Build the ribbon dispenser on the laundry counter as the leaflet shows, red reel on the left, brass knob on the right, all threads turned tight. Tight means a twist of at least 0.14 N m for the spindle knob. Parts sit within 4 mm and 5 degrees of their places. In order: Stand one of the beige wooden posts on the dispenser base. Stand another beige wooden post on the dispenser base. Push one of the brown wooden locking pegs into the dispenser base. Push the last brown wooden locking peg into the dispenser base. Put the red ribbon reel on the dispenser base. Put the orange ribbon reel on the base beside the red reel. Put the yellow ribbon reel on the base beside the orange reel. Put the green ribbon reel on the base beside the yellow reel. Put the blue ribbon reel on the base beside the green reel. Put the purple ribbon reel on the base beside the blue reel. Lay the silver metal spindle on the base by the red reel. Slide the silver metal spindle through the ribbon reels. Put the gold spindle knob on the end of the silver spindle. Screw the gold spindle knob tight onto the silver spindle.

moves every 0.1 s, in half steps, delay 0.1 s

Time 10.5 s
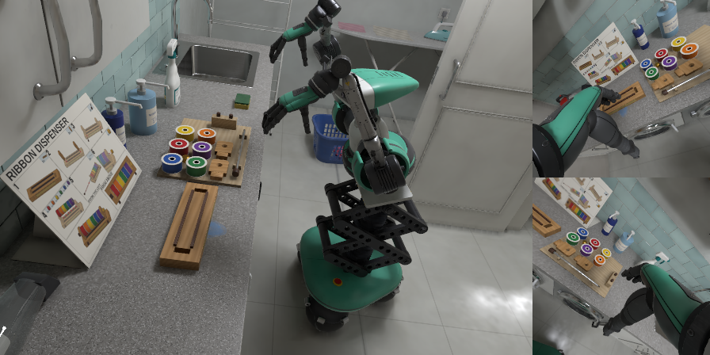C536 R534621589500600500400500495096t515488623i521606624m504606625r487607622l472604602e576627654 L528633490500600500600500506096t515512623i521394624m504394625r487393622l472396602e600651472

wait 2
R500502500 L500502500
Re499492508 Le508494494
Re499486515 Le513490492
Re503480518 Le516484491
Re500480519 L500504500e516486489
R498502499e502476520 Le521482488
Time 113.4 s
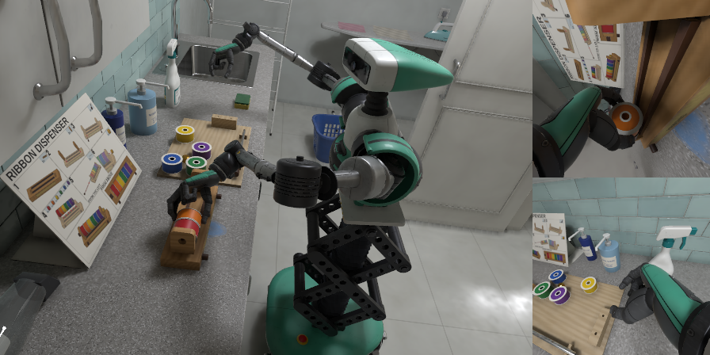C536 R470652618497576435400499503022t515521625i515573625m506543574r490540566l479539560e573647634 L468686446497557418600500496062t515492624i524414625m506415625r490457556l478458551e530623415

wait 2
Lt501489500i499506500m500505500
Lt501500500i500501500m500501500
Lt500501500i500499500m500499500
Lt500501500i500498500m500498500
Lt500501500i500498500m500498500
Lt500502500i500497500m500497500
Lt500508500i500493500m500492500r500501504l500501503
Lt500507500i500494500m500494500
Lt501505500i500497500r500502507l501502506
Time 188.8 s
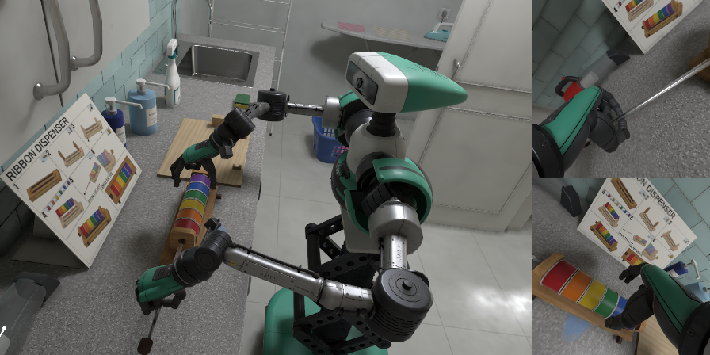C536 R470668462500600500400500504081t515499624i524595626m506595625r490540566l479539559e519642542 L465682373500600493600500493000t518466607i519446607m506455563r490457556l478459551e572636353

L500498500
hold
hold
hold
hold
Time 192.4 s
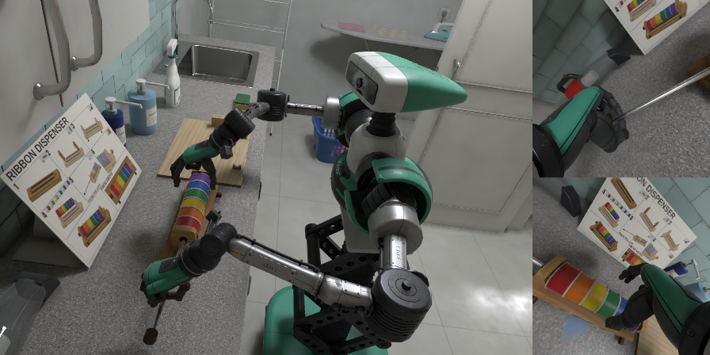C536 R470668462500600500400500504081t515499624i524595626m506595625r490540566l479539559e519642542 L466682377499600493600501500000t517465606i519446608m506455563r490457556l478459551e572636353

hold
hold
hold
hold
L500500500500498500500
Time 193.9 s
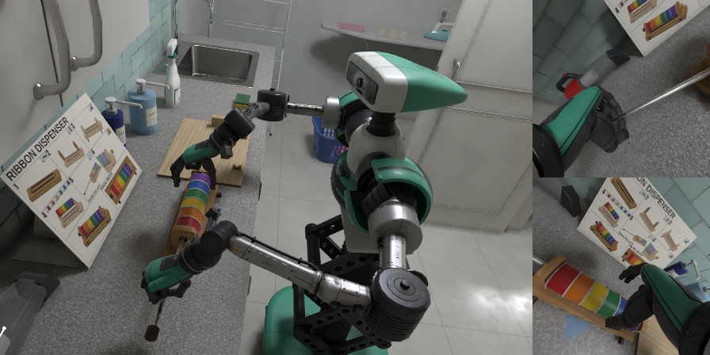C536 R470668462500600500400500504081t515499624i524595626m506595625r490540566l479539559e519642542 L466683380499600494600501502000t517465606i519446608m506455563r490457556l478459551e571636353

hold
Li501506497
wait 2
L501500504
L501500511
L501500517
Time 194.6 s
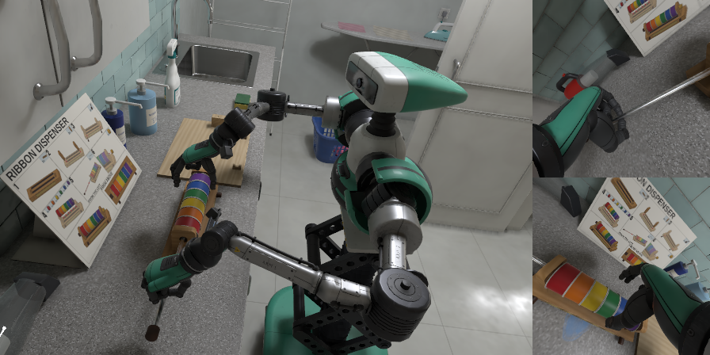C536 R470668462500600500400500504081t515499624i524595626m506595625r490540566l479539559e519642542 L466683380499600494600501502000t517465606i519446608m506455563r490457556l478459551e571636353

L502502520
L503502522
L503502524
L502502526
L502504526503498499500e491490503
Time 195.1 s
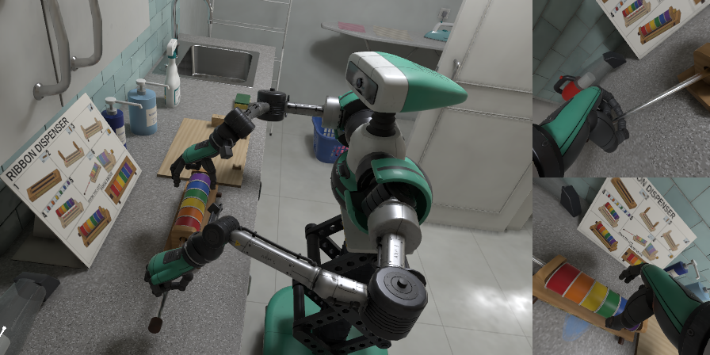C536 R470668462500600500400500504081t515499624i524595626m506595625r490540566l479539559e519642542 L466683385499600494600501502000t517465606i519446608m506455563r490457556l478459551e570636354

Re500496500 L503508528504498499500e491490503
L502510532506500500500
L503512535506500500500
L501508536507500498500
L502508539507500498500
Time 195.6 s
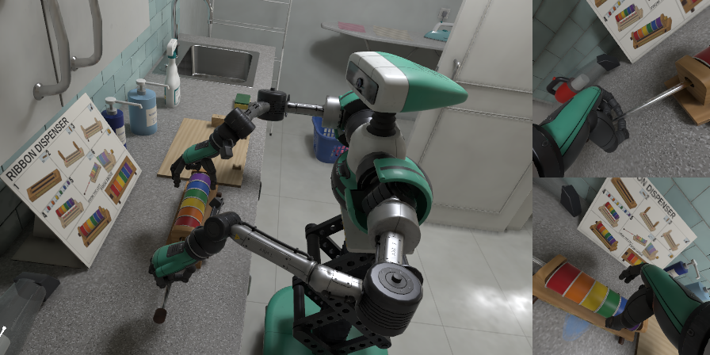C536 R470668462500600500400500504081t515499624i524595626m506595625r490540566l479539559e519642542 L467686393499600497600501503000t517465606i519446608m506455563r490457556l478459551e567634354

L502506539
L502506539504500501500
L501504540
L502502539502500501500
L502502537503500499500
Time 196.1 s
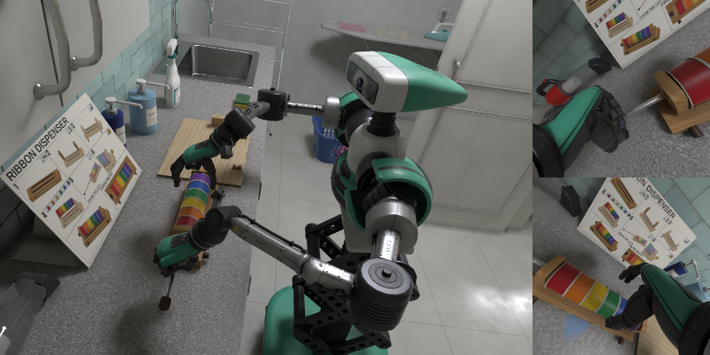C536 R470668462500600500400500504081t515499624i524595626m506595625r490540566l479539559e519641542 L467688403500600502600500503000t517465606i519446608m506455563r490457556l478459551e563633356

L503502530
L501500522
L501498511
L501498504
hold
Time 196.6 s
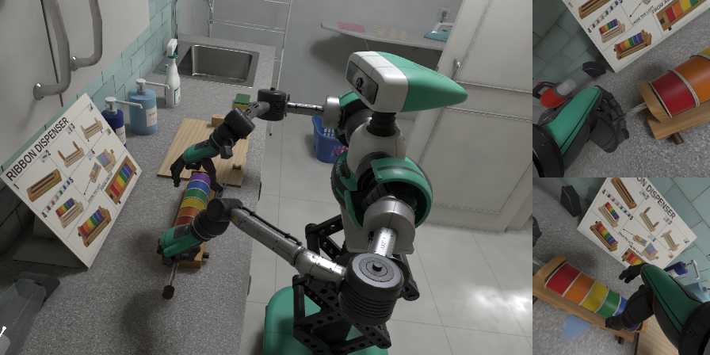C536 R470668462500600500400500504081t515499624i524595626m506595625r490540566l479539559e519641542 L467688410500600503600500503000t517465606i519446608m506455563r490457556l478459551e560632357

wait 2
Lt501496498i501503498
Lt501500500i500501500
Lt500501500i500499500
Lt500502500i500499500
Lt500502499i500498499
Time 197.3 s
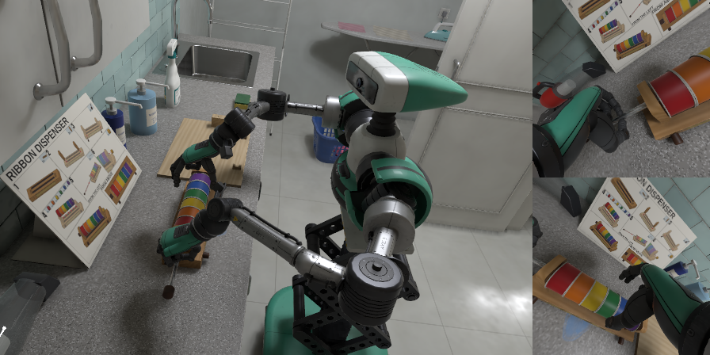C536 R470668462500600500400500504081t515499624i524595626m506595625r490540566l479539559e519641542 L467688410500600503600500503001t517466607i519444609m506455563r490457556l478459551e560632357

L500500500t500503500i500497500
Lt499508500i498489499m500501504r500501504l500500502
Lt499509500i498488500m500502507l500501503
Lt500506500m500501509r500502507l501502506
Lt500502500
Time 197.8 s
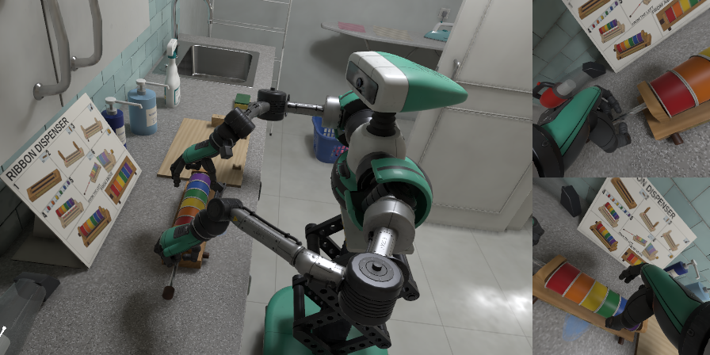C536 R470668462500600500400500504081t515499624i524595626m506595625r490540566l479539559e519642542 L467688410500600503600500503013t517474606i517435608m506457566r490458559l478459553e560632357

Lm500499504r500500503l500500503
Lm500500502r500500502l500500502
Lm500500502r500500502l500500502
hold
hold
L501478485504500501500r500501501l500500501
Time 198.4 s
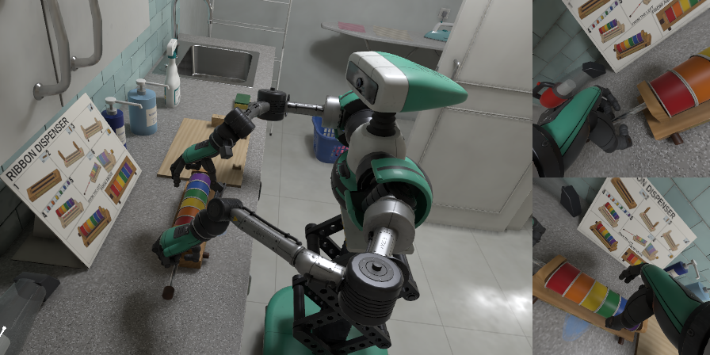C536 R470668462500600500400500504081t515499624i524595626m506595625r490540566l479539559e519642542 L467688410500600503600500503017t517476606i517431608m506457574r490459565l479461559e560632357

L499458470508500501500
L499448447519500500500
L498450430530500499500
L498458430532500498500
L498468444526500498500
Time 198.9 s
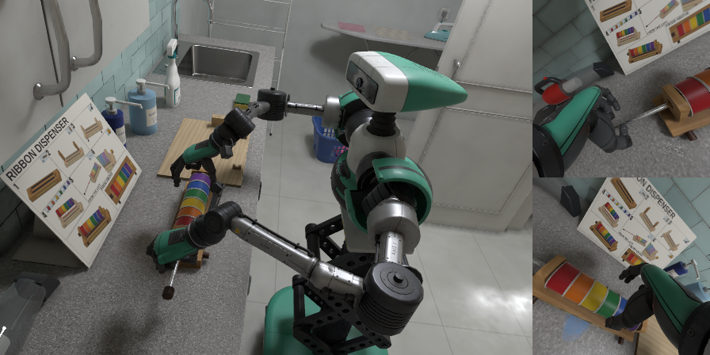C536 R470667462500600500400500504081t515499624i524595626m506595625r490540566l479539559e519642542 L467678399500598518600500503017t517476606i517431608m506457574r490460566l478461560e567634354

L497482470515500501500
L499494489
L500498500500500500500
hold
hold
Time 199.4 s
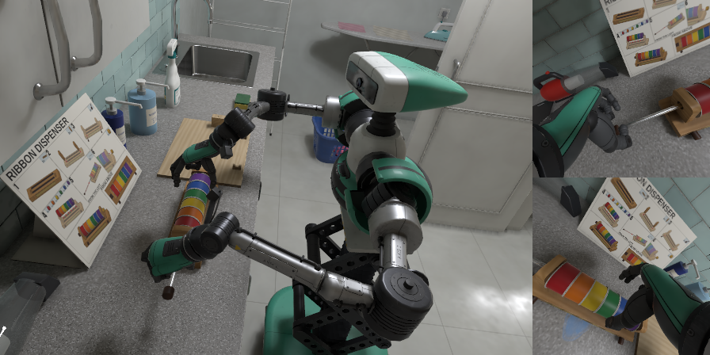C536 R470668462500600500400500504081t515499624i524595626m506595625r490540566l479539559e519642542 L466675393500596527600499503017t517476606i517431608m506457574r490460566l478461560e571636353

L502500501
Lt501502504i500496506m500500504
Lt501511513i501485514m499495522
Lt501524518i504472517m499472544
Lt499529513i506470510m500448545
Lt500526504i505483503m501447528
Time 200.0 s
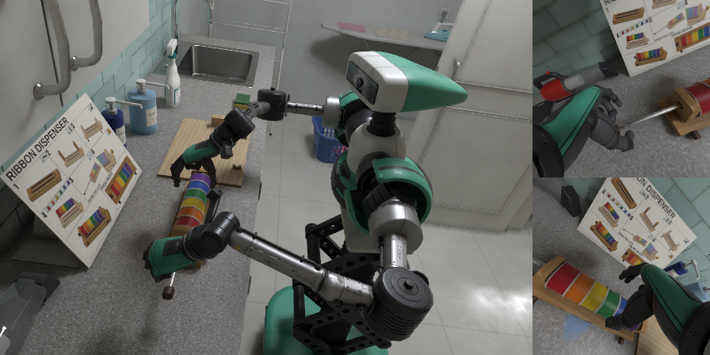C536 R470668462500600500400500504081t515499624i524595626m506595625r490540566l479539559e519641542 L467675393500596527600499503051t518492623i519408625m505444608r490460566l478461560e571636353

Lt498514498i504492498m501462508
Lm501482500
Lt498502499
hold
Lt499497501i500499499m500501500
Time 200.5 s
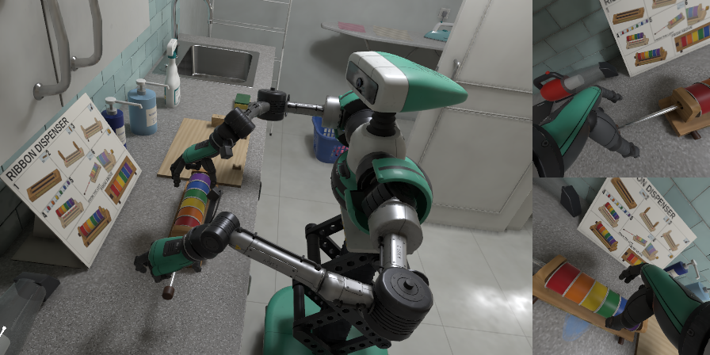C536 R470668462500600500400500504081t515499624i524595626m506595625r490540566l479539559e519641542 L466675393500596527600499503096t516512623i523399626m506395625r490460566l478461560e571636353

L499498496504500499500t500486502i500504500m500507500
L499498491511498497500t500482501i500509499m500512500
L499498483519496494500t500485501m500512500
L500500475528496492500t500489500m500512500
L499500470535496491500t500488500i501505499m500512500
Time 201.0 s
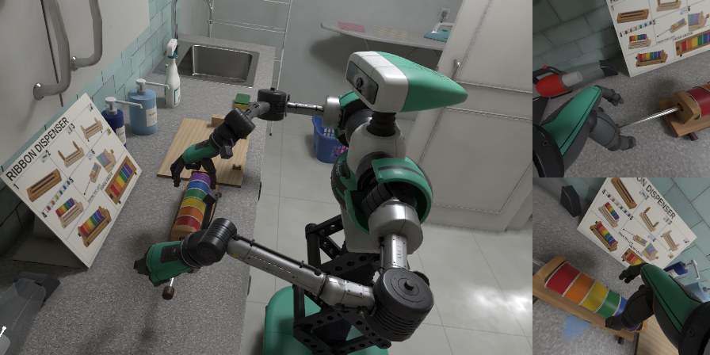C536 R470668462500600500400500504081t515499624i524595626m506595625r490540566l479539559e519642542 L466674391502593536600496505072t515495624i523409626m506407625r490460566l478461560e572636353

L498502468537494491500t500486500i500510500m500512500
R499502496 L497502470535494491500t500488500i500513500m500512500
R499504491 L499504470535494491500t500490500i500513500m500512500
R500510481 L499506470537494491500t500499500i500512500m500511500
R500514475 L499510470537494491500t500498500i500505500m500505500
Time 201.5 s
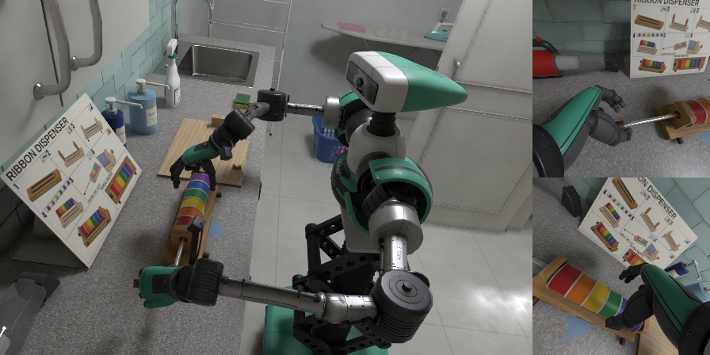C536 R470668461500600500400500504081t515499624i524595626m506595625r490540566l479539559e519642541 L466674384506576564599486507038t515478625i524423625m506425625r490460566l478461560e572637353

R501518471 L499512470537494491500t500498500i500505500m500504500
R500520475 L499514472535494491500t500498500i500501500m500501500
R500524481 L500516475535494491500t500500499i500500501
R500526487 L499518477537494491500t500499500i500501500m500501500
R501526492 L501518479535494491500t500493498i500503499m500503499r500500499l501500499
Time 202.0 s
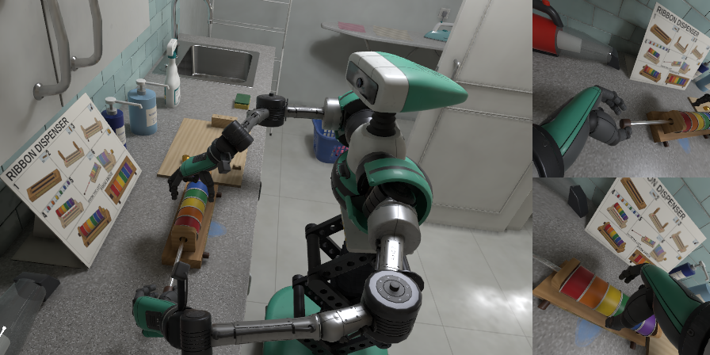C536 R470674455500600500400500504081t515499624i524595626m506595625r490540566l479539559e519643535 L466677378507551585597476506032t515477624i524428626m506430625r490460566l478461560e569638354

R500522494 L499518483530496491500t500501500i500502499m500501500r500499500l501500500
R499518497 L501516485525496494500t500496499i500504499m500502499r500500499l500500499
R500514500 L499516489523496495500t500503501i500500501m500499501r500500501l500500501
R500512500 L501516492523496495500
R500512500 L502520494523496493500
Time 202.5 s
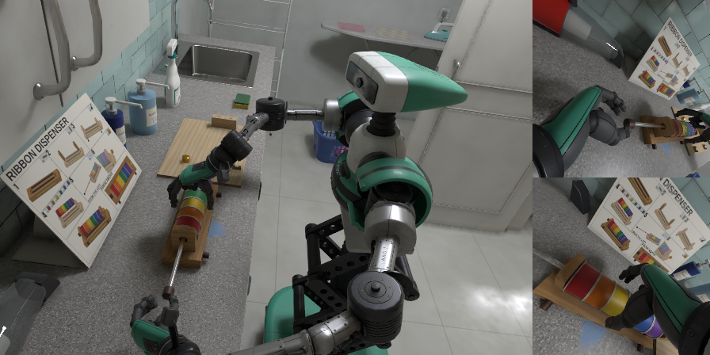C536 R470679454500600500400500504081t515499624i524595626m506595625r490540566l479539559e519646535 L466681374506528596595469503027t515474624i524432625m506432625r490460566l479461559e564642355

R500514500 L502520501528496492500
R502516501 L502522507530496491500
R502514501 L503520509528496492500
R500508500 L501512509520496496500
R500504500
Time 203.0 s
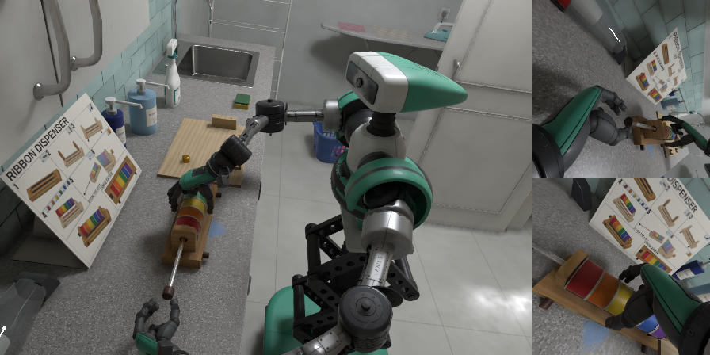C536 R470682453500600499400500503081t515499624i524595626m506595625r490540566l479539559e519648535 L466686375503504600593462498030t515476624i524431626m506431626r490460566l479461560e563654357

L501500503503500499500
hold
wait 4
R501498503
hold
hold
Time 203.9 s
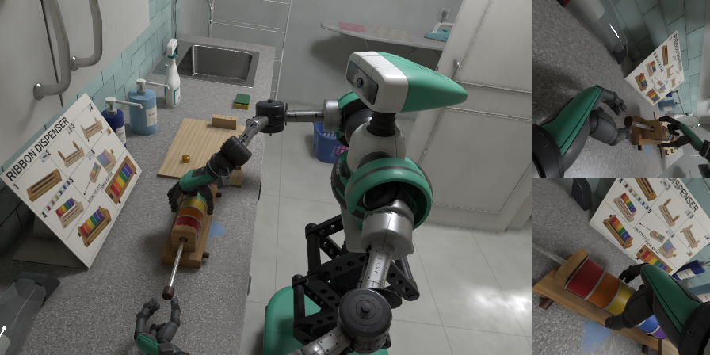C536 R470683454500600500400500504081t515499624i524595626m506595625r490540566l479539559e519648535 L466686376503502600592462498030t515476624i524431626m506431626r490460566l479461560e564656357

R500500500
hold
L499500502
L500500506
L502500513502498501500
L504500520
L504500525
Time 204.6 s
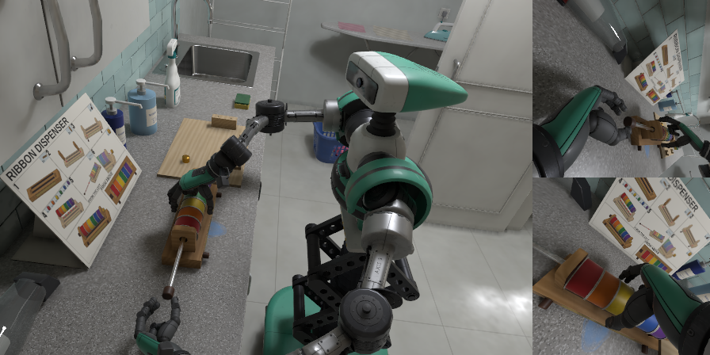C536 R470683454500600499400500504081t515499624i524595626m506595625r490540566l479539559e519648535 L466686377502501600592462498030t515476624i524431626m506431626r490460566l479461560e564656357

L503498524
L502500520
L503500511
hold
hold
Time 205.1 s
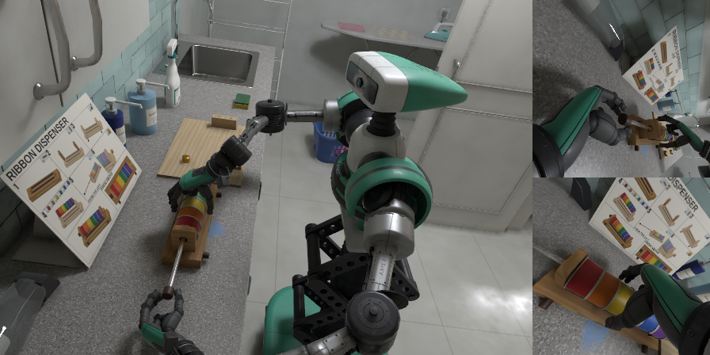C536 R470683454500600499400500504081t515499624i524595626m506595625r490540566l479539559e519648535 L467686382502501600593462498030t515476624i524431626m506431626r490460566l479461560e567656356

hold
Rt500505500i500497500m500495500 Lt500495500i500506500m500506500
Rt500511500i500491500m500489500 Lt500489500
Rt500511500i500490500m500489500 Li500506500m500506500
Rt500504500i499499500m500499500 Lt500495500i500507500m500506500
Rt500511500i499497500m500496500r500500498l500500499 Lt501494497i499506498m500506497r500500499l500500499
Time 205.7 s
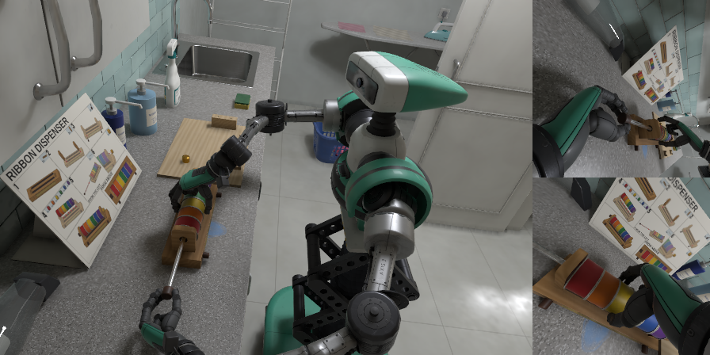C536 R470683454500600499400500504065t515507624i524587626m506587625r490540566l479539559e519648535 L467686382502501600592462498018t515469625i524436626m506436626r490460566l479461560e567656356

Rt501522499i499492500m500491499r500500497l501500497 Lt502483493i498511496m499510495r500500497l500500497
Rt501528497i499487500m500486498 Lt503472488i498513494m499513493
Rr500500497 Lt503472489r500500497l501500497
Rt502528495i499485499m499483497r500500497l501500498 L500500500r500500497l501499498
Ri499485499l500500498 Lr500500497l501499498
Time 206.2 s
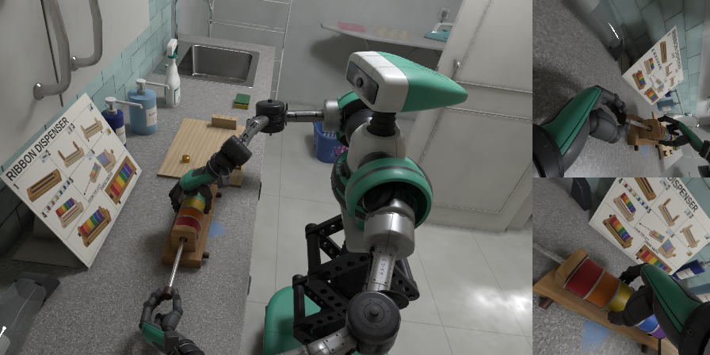C536 R470683454500600499400500504063t515510625i523587626m507587625r490540562l479539556e519648535 L467686382502501600593462498015t515469624i524439625m506438625r490460563l479461557e567656356

Rr500500497l500500498 Lr500500497l500500498
Rm500484497r500500497l500500498 Lr500500497l500500498
hold
Rt501526496i499487499m500486498r500501498l500501498 L499498502i497513496r500499497l500499498
R499496502t501525497i499488500 L501496504e500510500
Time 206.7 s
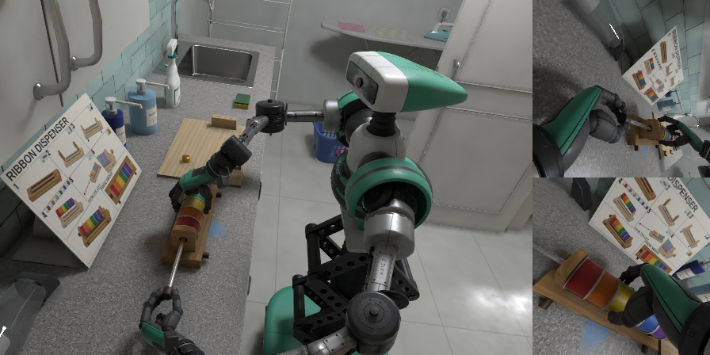C536 R470683454500600499400500504062t515509625i523587626m506587625r491540559l479539553e519648535 L467686382502501600592462498015t515468624i524439625m506438625r490460559l479460554e567656356

Rt501523497i500489499m500487498r499501498 L501496511
R501494503t501522497m500488498r499501499l500501499 L502498520r499499499l500499498
Ri500490499 L501498528
Rt501521498m499489499r500502499l500501499 L502500532e509508499
Rt501519498i499491500l500501499 L501500536r500499499e508514501
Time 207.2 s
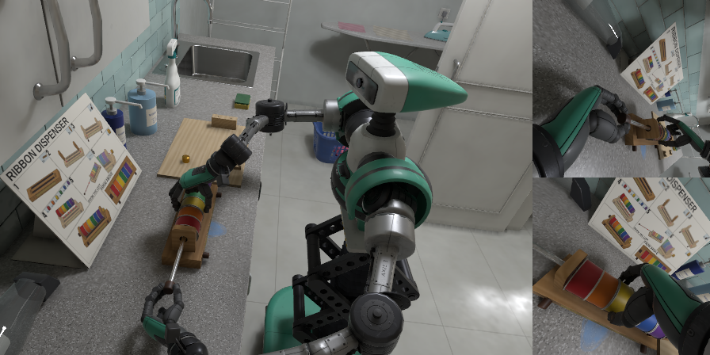C536 R470682454500600499400500504063t515509624i524587625m507587625r490541557l478541552e519648535 L467686387502501600592462498015t515468624i524438625m506438625r490459557l478458551e569656356

R499498502m499490498 L502502539e508514501
Rt501518498i499492500 L502500539e506510500
Rt500519498i500491500 L503500541e508510501
R502498501t500520498i500490500m500489499 L503500541e510512501
Rt500522498 L503500541e508516503
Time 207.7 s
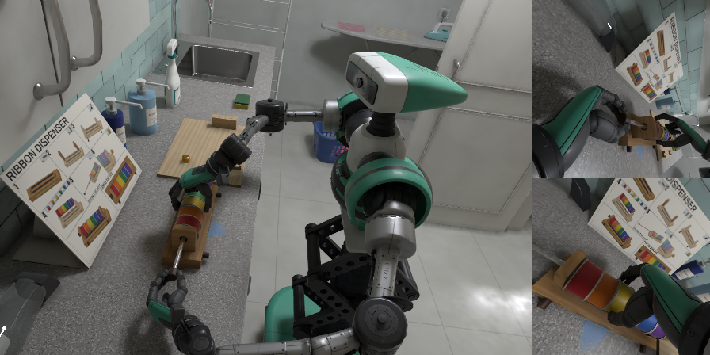C536 R470682454500600499400500504063t515509624i524587625m506587625r490543556l478542551e519648535 L467686396502501600593462498015t515468624i524438625m506438625r490458556l478458551e571659356

L501502540e505518504
R500498500i499489500m500488498 L500500538e504518506
Rt501523497m500487498 L501500534e504518506
R500498500t502525497i499488500m500486498 L503500530e503516505
R502498501t502526496 L504502527e503512503
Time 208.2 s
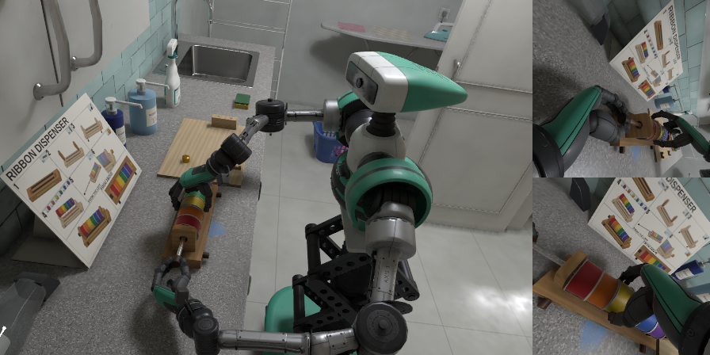C536 R470682454500600499400500504063t515509624i524587626m507587625r490543556l478542551e519648535 L467686406502500600593462498015t515468624i524438625m506438625r490458556l478458551e573664357

R500496500i499487499 L503502524e501512504
R500496500t502527496 L501502522e501512504
R500496500 L501502522e501512504
Rt502525497i499488500 L502502520e501512504
Rt502523497i499489500m499487498 L501502517e503512505
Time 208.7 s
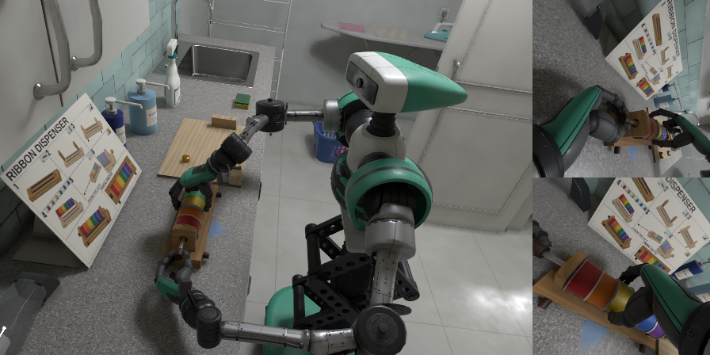C536 R470681454500600500400500504062t515509624i524586625m507587625r490543556l478542551e519648535 L468687411502500600593462498015t516468624i524438625m506438625r490458556l478458551e574667358

Rt502522498i499490500m499488498 L501500517e501512504
Re499494502 L501500517
L501502515
Rt501523497 L502502513t501474490i497514495m500512495r500499500
Rt501526496i500488499m500487498 L501502509
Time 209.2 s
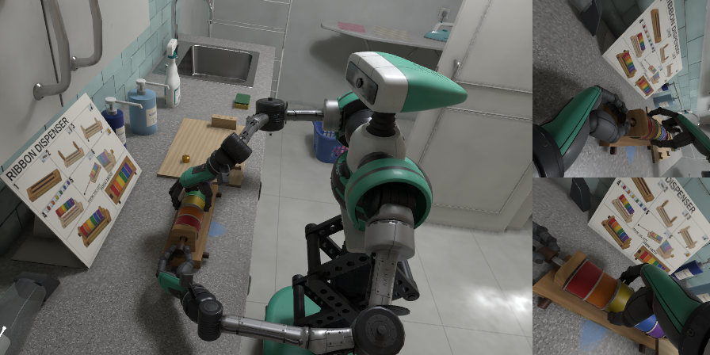C536 R470681454500600500400500503063t515509625i523587626m506587625r490543556l478542551e519647536 L468687415502500600593462498015t516468624i524438625m506438625r490458556l478458551e574669359

Rt501527496m500486498
Ri500487500
Rt501526496
Rt501525497i499488500m500487498
hold
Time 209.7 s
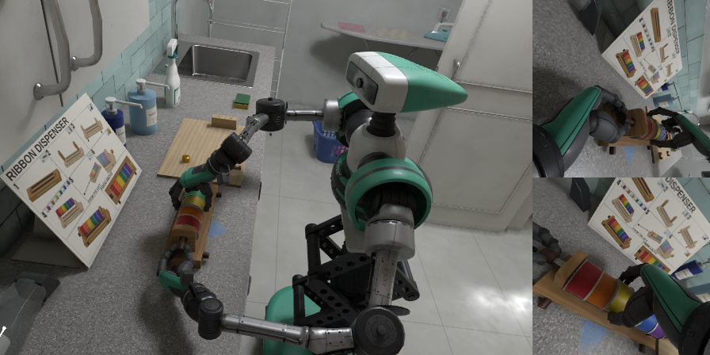C536 R470681454500600500400500504062t515509625i524587626m506587625r490543556l478542551e519647536 L468687416502500600593462498015t516469624i523438625m506438625r490457556l478458551e574669359

Rt501526496i499487499m500486497
hold
hold
R500500500 L501500509
R502502501t501525496i499489499m499487498 L501500515
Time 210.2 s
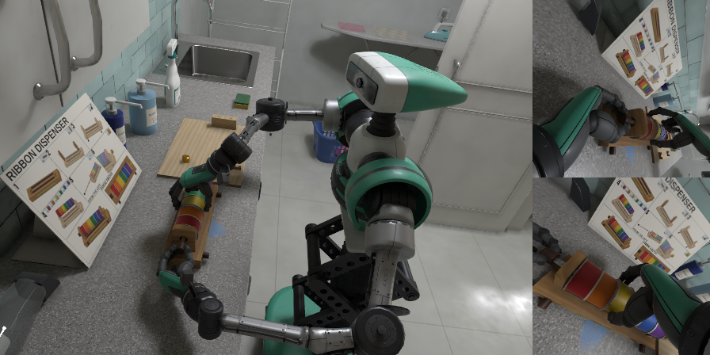C536 R470681454500600500400500504062t515509625i524586626m507586625r490543556l478542551e519647536 L468687416502500600593462498015t516468624i523438625m506438625r490457556l478458551e574669359

R502504501500498500500 L503500518
R499506502t501523497i499490499m499489498 L503500518
Rt501521498i500491500 L501500517
R500502500t501519498i500492500m500491499 L501500515
Rt501517499i500493500 L501500511
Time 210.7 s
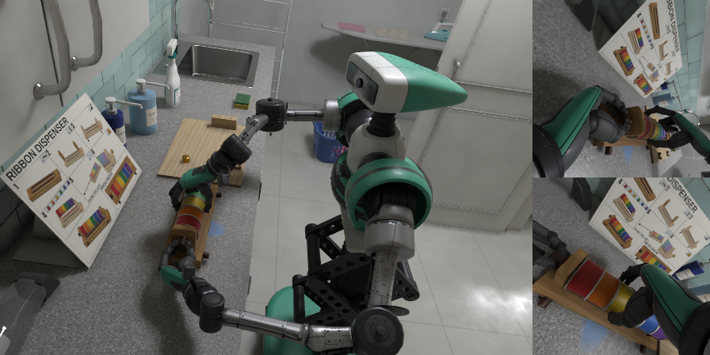C536 R470682454500600500400500503063t515509624i523587625m506586625r490543556l478542551e519648536 L468687420502500600593462498015t515468624i523438625m506438625r490457556l478458551e574670359

Rt501516499m500492499 L502500507
Rm500491499
R501500498t501521498i499491500m500490499 L500500500
Rt501524497i499489500m500488498 L499500497
R501498496 L499500496
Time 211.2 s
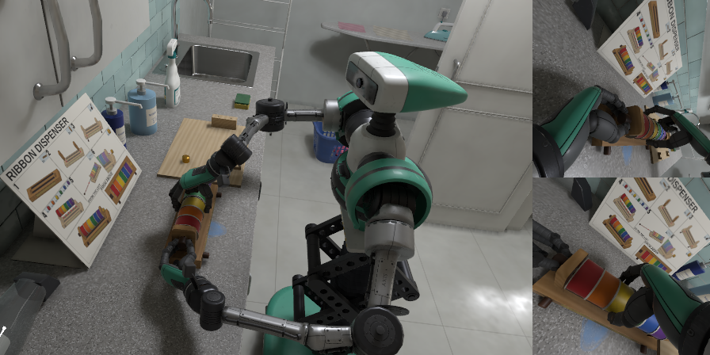C536 R470682454500600500400500503063t515509624i523587625m506587625r490543556l478542551e519648536 L468687421502500600592462498015t515468624i523438625m506438625r490457556l478458551e574670359

R501498498t501526497i500487500m500486498
hold
Lt500474490m500512495
hold
Rt501526496
Rt502527496m499486498
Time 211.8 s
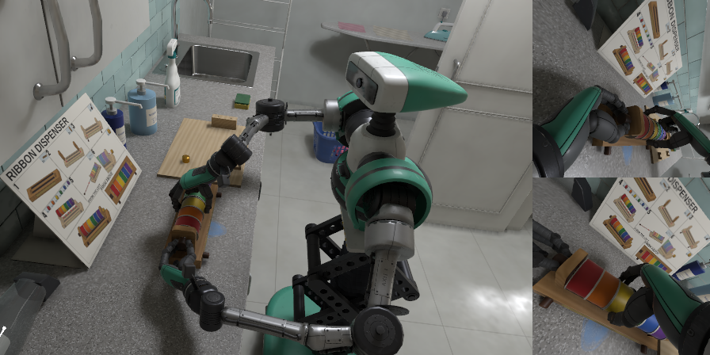C536 R470682454500600499400500503062t515509625i524586626m507586625r490543556l478542551e519648535 L468687420502500600592462498015t514469624i523438625m506438625r490457556l478458551e573670359

Ri499487499
hold
hold
hold
hold
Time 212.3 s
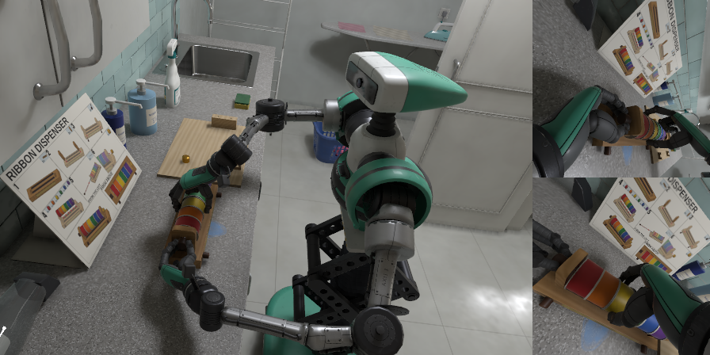C536 R470682454500600499400500503062t515509624i524586626m506586625r490543556l478542551e519648535 L468687420502500600592462498015t514469624i523439625m506438625r490457556l478458551e574670359

Rt501517499i499492500m500491499 Lt501482494i499509497m500508497
Rt500504500i500498500m500498500 Lt500496499i500502499m500502499
Rt500499500i500501500m500501500 Lt500501500i500499500m500499500
Rt500499500i500502500m500502500 Lt500501500i499498500m500499500
Rt500499500i500502500m500502500 Lt500501500i499498500m500498500
